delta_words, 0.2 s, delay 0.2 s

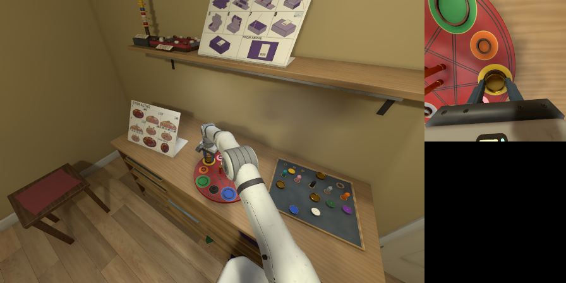R -21 705 653, 0 100 1, -83 -1 55, 45. Base. Camera 743, 0 65 76, 100 0 0

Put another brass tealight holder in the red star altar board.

R right 0 tipaway 0 open 17 B500500500
